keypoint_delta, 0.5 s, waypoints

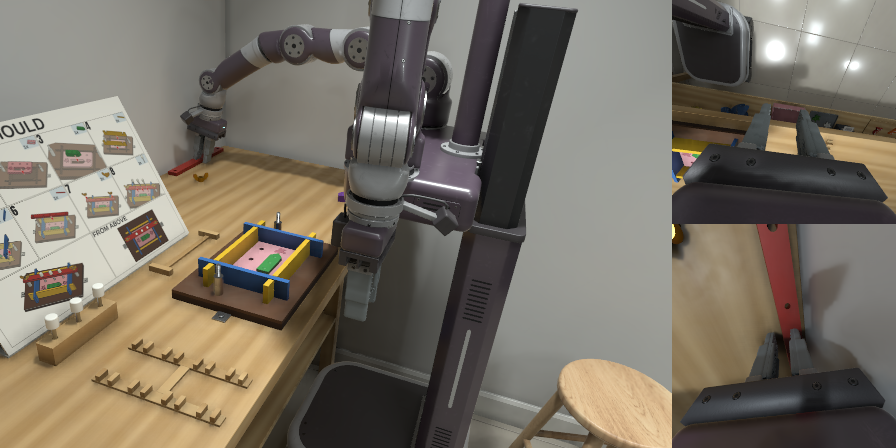R -342 475 1375, -18 98 7, -94 -19 29, 20. L 68 373 555, 0 100 0, -32 0 -95, 38. Base. Camera 494, 4 43 90, 100 -9 0

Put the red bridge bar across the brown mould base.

R522504504502499500502500500 L500500500 B500500500
